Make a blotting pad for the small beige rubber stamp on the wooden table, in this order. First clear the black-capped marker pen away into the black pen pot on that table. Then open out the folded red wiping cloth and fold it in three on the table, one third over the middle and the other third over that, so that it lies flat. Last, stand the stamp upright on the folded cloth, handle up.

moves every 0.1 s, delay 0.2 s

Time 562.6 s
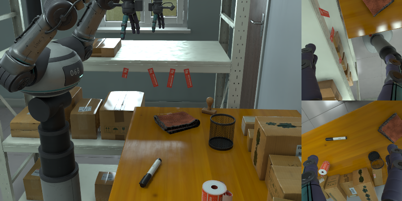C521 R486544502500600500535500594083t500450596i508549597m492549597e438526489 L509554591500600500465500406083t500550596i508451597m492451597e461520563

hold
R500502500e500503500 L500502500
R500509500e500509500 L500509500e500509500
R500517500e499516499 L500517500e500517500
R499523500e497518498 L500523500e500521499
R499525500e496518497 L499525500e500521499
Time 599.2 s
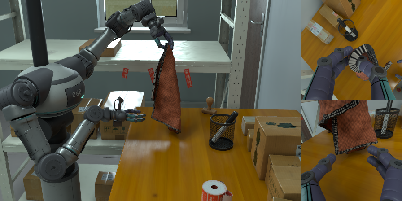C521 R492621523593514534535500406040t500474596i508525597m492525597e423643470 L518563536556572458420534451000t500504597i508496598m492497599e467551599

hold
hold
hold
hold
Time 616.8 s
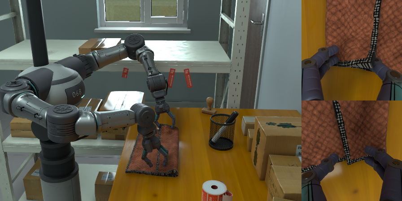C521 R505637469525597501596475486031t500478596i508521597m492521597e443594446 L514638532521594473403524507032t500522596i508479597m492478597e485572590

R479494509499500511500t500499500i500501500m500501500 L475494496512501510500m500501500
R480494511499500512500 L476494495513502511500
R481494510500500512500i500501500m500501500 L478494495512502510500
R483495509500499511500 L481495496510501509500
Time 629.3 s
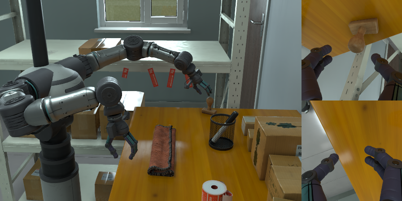C521 R485609432517598495595482473033t500478596i508521597m492522597e424581432 L559621580556583506448529581048t500530596i508470597m492470597e484577596

L511518507t500495500i500505500m500505500
L510516506t500501500i500500501m500500501
L508513504t500501500i500499500m500499500
L505507502
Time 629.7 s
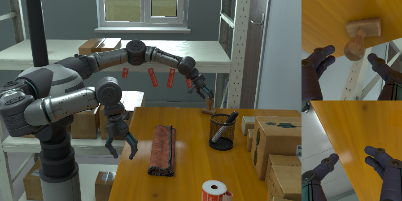C521 R485609432517598495595482473033t500478596i508521597m492522597e424581432 L563628582556583506448529581039t500525596i508475597m492475597e487583591

L502502501
hold
Lt500498500i500502500m500502500
Lt500495500i500505500m500505500
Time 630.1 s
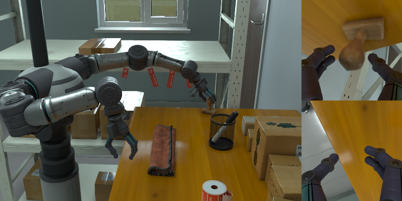C521 R485609432517598495595482473033t500478596i508521597m492522597e424581432 L565631583556583506448529581042t500527596i508473597m492473597e487585589

hold
Lt500495500i500505500m500505500
Lt500495500i500505500m500505500
Lt500495500i500505500m500505500
Lt500495500i500505500m500505500
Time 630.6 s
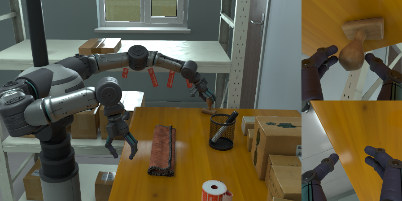C521 R485609432517598495595482473033t500478596i508521597m492522597e424581432 L565631583556583506448529581032t500522596i508478597m492478597e487585589

Lt500497500i500505500m500505500
Lt500499500i500501500m500501500
Lt500492498i500505499m500505499
Lt500485495i500510497m500510497
Lt500482493i500513496m500513496
hold
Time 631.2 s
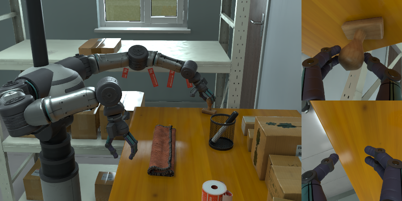C521 R485609432517598495595482473033t500478596i508521597m492522597e424581432 L565631583556583506448529581025t500518596i508482597m492482597e487585589

Lt500483493i500515495m500514495
hold
hold
L498487500
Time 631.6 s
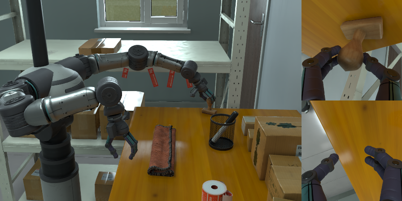C521 R485609432517598495595482473033t500478596i508521597m492522597e424581432 L565631583556583506448529581023t500517596i508482597m492483597e487585589

L495475497500501500500
L487472486500505500500
L480476474500510500500
L475486464500514500500e490485515
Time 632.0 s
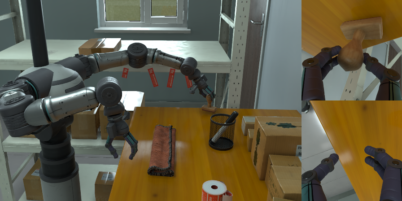C521 R485609432517598495595482473033t500478596i508521597m492522597e424581432 L564625582556583505450529581023t500517596i508482597m492483596e486579593

L473495459500516500500e493491511
L472499458500517500500e495493507
L471499457500517500500
L471499457500517500500
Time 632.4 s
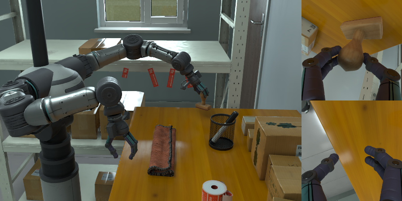C521 R485609432517598495595482473033t500478596i508521597m492522597e424581432 L553620566556583494468529590023t500517596i508482597m492483596e482574597

L472499457500517501500
L473499458500517501500
L472499458500517500500e503497490
L472499457499517500500
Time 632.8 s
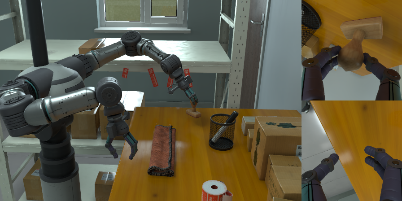C521 R485609432517598495595482473033t500478596i508521597m492522597e424581432 L541619547552583480491528596023t500517596i508482597m492483596e482570595

L472500458499517500500
L472499458500517500500
L473499457500517500500
L473499457500517500500e506499477
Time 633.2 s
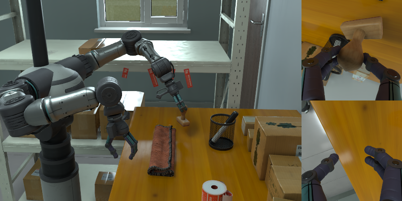C521 R485609432517598495595482473033t500478596i508521597m492522597e424581432 L527619526545583466519529594023t500517596i508482597m492483596e484568588

L473500458500516500500e505500476
L476501463500515500500e504500476
L480503469500512500500e503502479
L487508481500507500500
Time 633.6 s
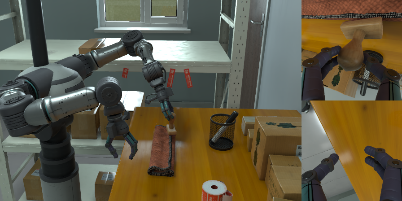C521 R485609432517598495595482473033t500478596i508521597m492522597e424581432 L517619510536583457538529588023t500517596i508482597m492483596e486568578

L494513492500504500500
L498509498
hold
hold
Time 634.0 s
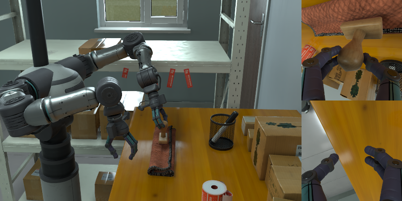C521 R485609432517598495595482473033t500478596i508521597m492522597e424581432 L512623503532583454547528583023t500517596i508482597m492483596e487570574

hold
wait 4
L500504500
L500509500
L500511500
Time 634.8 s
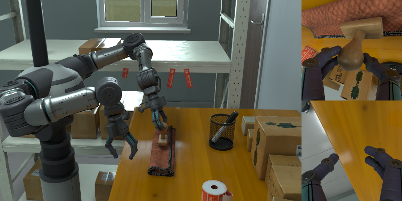C521 R485609432517598495595482473033t500478596i508521597m492522597e424581432 L512625503532583454547528583023t500517596i508482597m492483596e487570574

L499510501t500487496i500511497m500510497
L499506501t500496499i500504499m500504499
Lt500501500i500499500m500499500
hold
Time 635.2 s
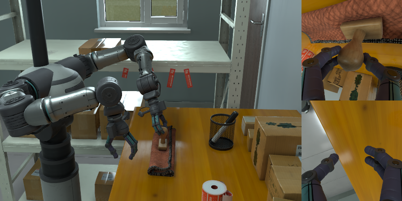C521 R485609432517598495595482473033t500478596i508521597m492522597e424581432 L512628503532583454547528583024t500518596i508482597m492483597e487572573

Li500499500m500499500
Lt500500499i500499500m500499500
Lt500502500i500497500m500497500
Lt500507500i500493500m500493500
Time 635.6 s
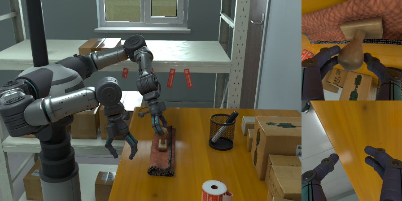C521 R485609432517598495595482473033t500478596i508521597m492522597e424581432 L512628503532583454547528583027t500519596i508480597m492481597e487572573

Lt500510500i500491500m500491500
Lt500508500i500493500m500493500
hold
hold
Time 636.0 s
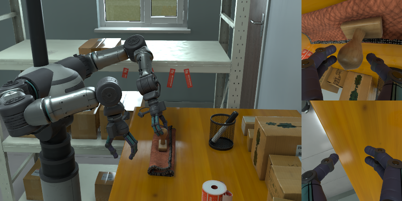C521 R485609432517598495595482473033t500478596i508521597m492522597e424581432 L512628503532583454547528583043t500527596i508473597m492473597e487571573

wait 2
L496489506
L492477513
L490470520
L492467525e490487531
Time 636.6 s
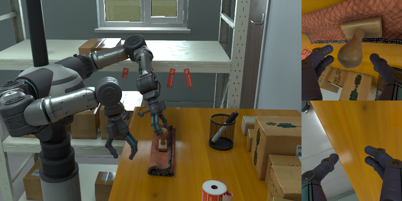C521 R485609432517598495595482473033t500478596i508521597m492522597e424581432 L511625505532583454547528583046t500529596i508472597m492472597e486568576

L495466532e488492536
L498467536
L500474531
L500482521
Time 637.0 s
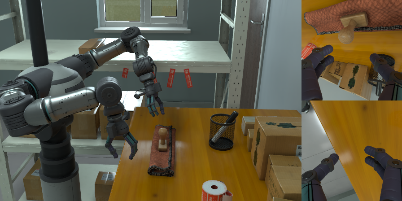C521 R485609432517598495595482473033t500478596i508521597m492522597e424581432 L508611517532583454547528583046t500529596i508472597m492472597e481564591

L500491511
hold
hold
hold
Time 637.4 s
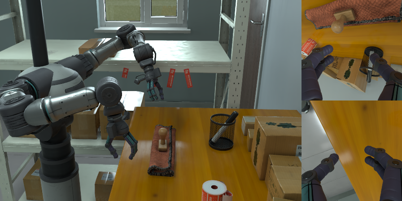C521 R485609432517598495595482473033t500478596i508521597m492522597e424581432 L508604525532583454547529583046t500529596i508472597m492472597e478564597

hold
hold
hold
hold
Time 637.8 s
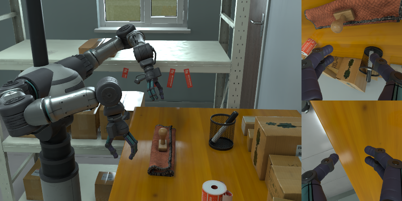C521 R485609432517598495595482473033t500478596i508521597m492522597e424581432 L508604524532583454547528583046t500529596i508472597m492472597e478564597

hold
hold
hold
hold
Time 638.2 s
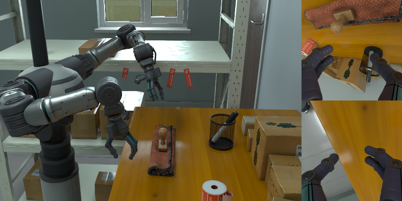C521 R485609432517598495595482473033t500478596i508521597m492522597e424581432 L509605524532583454547528583046t500529596i508472597m492472597e478564597

done
